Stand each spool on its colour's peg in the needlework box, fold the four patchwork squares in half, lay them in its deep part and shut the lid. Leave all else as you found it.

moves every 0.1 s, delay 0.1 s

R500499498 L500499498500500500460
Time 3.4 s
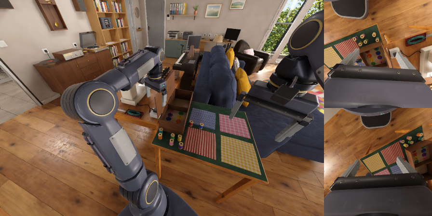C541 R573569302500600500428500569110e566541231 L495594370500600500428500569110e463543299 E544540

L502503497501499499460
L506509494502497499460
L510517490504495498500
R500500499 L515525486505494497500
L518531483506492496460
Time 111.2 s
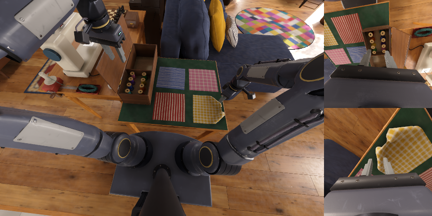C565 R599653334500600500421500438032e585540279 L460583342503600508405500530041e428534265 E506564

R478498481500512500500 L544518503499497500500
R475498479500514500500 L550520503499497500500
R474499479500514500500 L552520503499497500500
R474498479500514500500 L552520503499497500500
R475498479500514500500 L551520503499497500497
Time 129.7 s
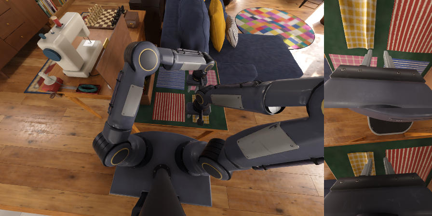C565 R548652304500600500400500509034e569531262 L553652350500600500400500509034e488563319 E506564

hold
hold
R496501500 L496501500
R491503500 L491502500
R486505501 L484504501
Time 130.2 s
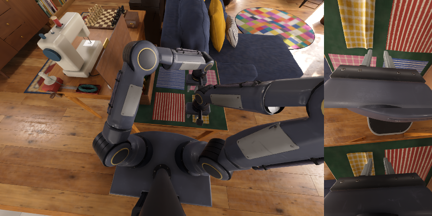C565 R547652304500600500400500509034e569531262 L552652350500600500400500509034e487563319 E506564

R483507501 L481506501
R481511501 L479510502
R481514500 L478513501
R485517500 L482517501
R490518500 L488518500
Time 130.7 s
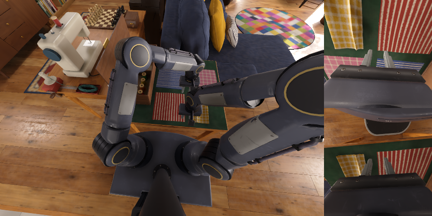C565 R539657305500600500400500509034e559532270 L543657350500600500400500509034e481561320 E506564

R495517500 L493518499500500501500
R497514499 L496515499
R498511499 L498512499
R499508499 L498508499
L499503500
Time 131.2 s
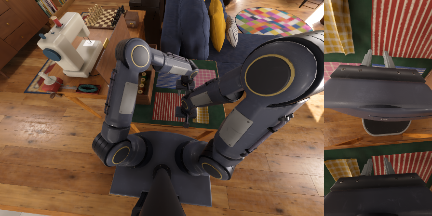C565 R536665305500600500400500509034e551535279 L539665351499600500400499509034e481563322 E506564

L499501500
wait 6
L500499499
hold
hold
R500500499
R500501499 L499501499
R500502499
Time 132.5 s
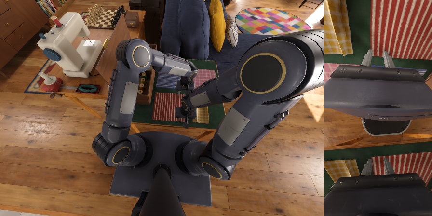C565 R536666305500600500400500509034e551535280 L539667351499600500400499509034e481564322 E506564

R500502500 L499501499
R500502500 L499502499
hold
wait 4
R500501499501500500493 L499502499500500500493
hold
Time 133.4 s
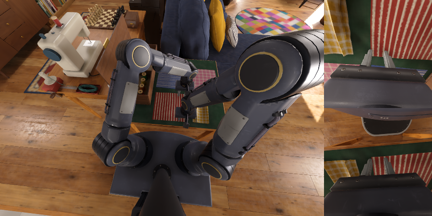C565 R536667305500600500400500509034e551535281 L539667351500600500400500509034e481564323 E506564

hold
R500501499500500500504 L499502499500500501504
L500502499500500501493
R499502500500500500504
R499502500500500500504
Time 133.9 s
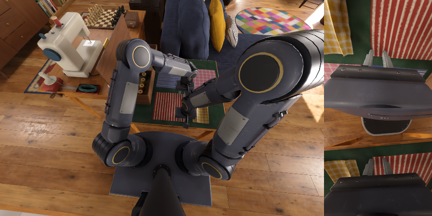C565 R536667305500600500400500509027e551535280 L539667351499600500400499509027e482564322 E506564

R499501500 L499502499500500500504
R499501500500500500500
R499501499500500500504 L498501499500500500493
L498502499
R500502499500500500504
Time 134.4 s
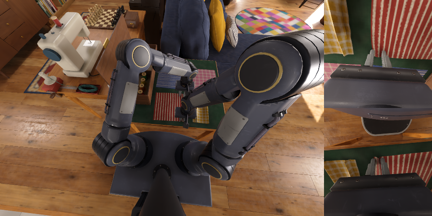C565 R536667305500600500400500509016e550535280 L539667351500600500400500509021e481564322 E506564

L499502499500500501504
R500501499500500500504 L499502499500500501495
hold
R500502499500500500504 L499502499500500500495
hold
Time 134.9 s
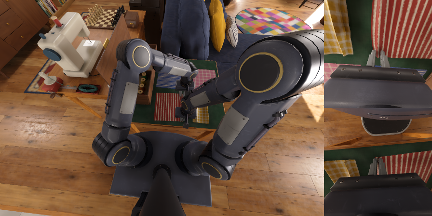C565 R536667305499600500400499509002e551535280 L539667351499600500400499509011e482564322 E506564

R500501499500500499504 L499502499500500500497
hold
R500502499 L499502499500500500497
hold
hold
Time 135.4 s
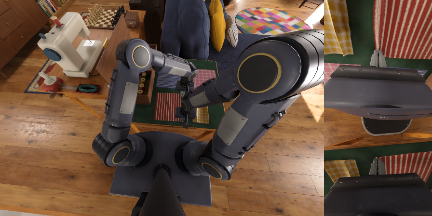C565 R536667305500600500400500509002e550535280 L539667351500600500400500509002e481564322 E506564

R500501499 L499502499500500501504
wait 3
L499502499500500500500
hold
hold
R500496499 L499496499
R500489498 L498489499
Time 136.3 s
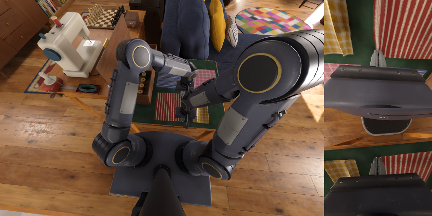C565 R536667305500600500400500509002e550535280 L539667351499600500400499509002e482564322 E506564

R499480499 L498479499
R498473499 L498472499
R498468500 L498468500
R497464500 L498465500
R498463500 L499463499
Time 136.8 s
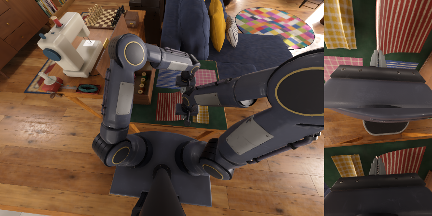C565 R535654305500600501400500509002e558532269 L538654351499600500400499509002e478559319 E506564

R499464499 L500463499
R500464499 L500463499
R500464499 L500464500
R501464499 L501464499
R501464499 L502464499
